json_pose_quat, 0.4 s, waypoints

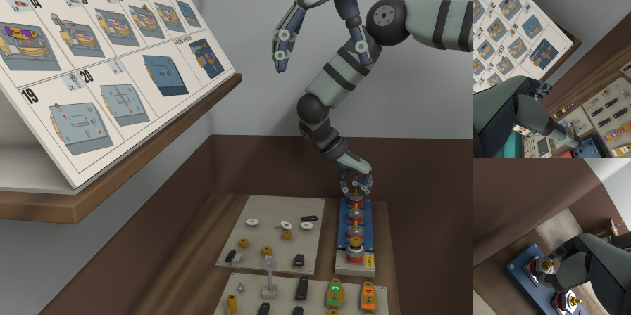R 369 -431 845, 0 0 -100, -100 3 0, 14, tips 12 21 104, 12 58 105, 6 38 52, -9 36 48. L 487 21 1233, 0 0 -100, -100 0 0, 81, tips 13 10 103, 18 -89 104, 3 -89 105, -11 -90 102. Base. Camera 537 585 1320, 10 -93 -34, -99 -9 -6
{"right": {"position": [0.369, -0.431, 0.845], "rotation": [0.000, -0.695, 0.719, 0.001], "gripper": 0.014, "thumb": [0.012, 0.021, 0.104], "index": [0.012, 0.058, 0.105], "middle": [0.006, 0.038, 0.052], "ring": [-0.009, 0.036, 0.048]}, "left": {"position": [0.487, 0.021, 1.233], "rotation": [0.000, -0.707, 0.707, 0.001], "gripper": 0.081, "thumb": [0.013, 0.010, 0.103], "index": [0.018, -0.089, 0.104], "middle": [0.003, -0.089, 0.105], "ring": [-0.011, -0.090, 0.102]}, "base": [0.000, 0.000, 0.000]}

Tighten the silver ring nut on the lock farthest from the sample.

{"right": {"position": [0.370, -0.430, 0.844], "rotation": [0.001, -0.764, 0.645, 0.002], "gripper": 0.016, "thumb": [0.011, 0.020, 0.104], "index": [0.012, 0.059, 0.105], "ring": [-0.009, 0.035, 0.048]}, "left": {"position": [0.488, 0.021, 1.233]}, "base": [-0.001, 0.000, 0.000]}
